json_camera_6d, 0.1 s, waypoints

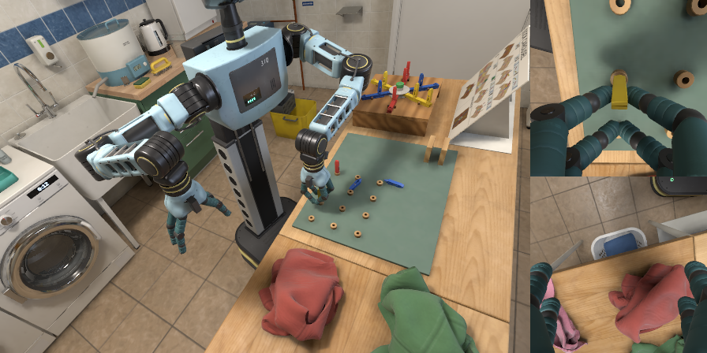R -152 116 687, 19 71 68, 71 -58 40, 112, tips 19 -66 131, 19 66 131, -19 66 131, -19 -66 131. L 168 65 936, 20 71 68, 84 23 -49, 7, tips 18 12 130, 19 -11 130, -19 -5 131, -19 6 130. Base. Camera 776, -19 -71 -68
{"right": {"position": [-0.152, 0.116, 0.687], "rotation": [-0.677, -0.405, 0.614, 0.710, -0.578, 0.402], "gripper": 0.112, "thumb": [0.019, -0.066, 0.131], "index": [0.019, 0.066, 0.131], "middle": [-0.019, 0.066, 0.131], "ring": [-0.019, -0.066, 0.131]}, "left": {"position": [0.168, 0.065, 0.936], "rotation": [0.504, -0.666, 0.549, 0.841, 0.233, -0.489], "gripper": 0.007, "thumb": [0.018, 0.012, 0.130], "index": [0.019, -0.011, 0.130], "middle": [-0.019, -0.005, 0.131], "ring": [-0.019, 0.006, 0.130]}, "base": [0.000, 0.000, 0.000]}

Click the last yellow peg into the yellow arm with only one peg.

{"right": {"position": [-0.152, 0.116, 0.687], "rotation": [-0.677, -0.404, 0.615, 0.710, -0.577, 0.403], "gripper": 0.112, "thumb": [0.019, -0.066, 0.131], "index": [0.019, 0.066, 0.131], "middle": [-0.019, 0.066, 0.131], "ring": [-0.019, -0.066, 0.131]}, "left": {"position": [0.188, 0.004, 0.920], "rotation": [0.497, -0.668, 0.554, 0.845, 0.227, -0.485], "gripper": 0.000, "thumb": [0.018, -0.016, 0.113], "index": [0.019, 0.029, 0.099], "middle": [-0.019, 0.033, 0.098], "ring": [-0.019, -0.032, 0.098]}, "base": [0.000, 0.000, 0.000]}
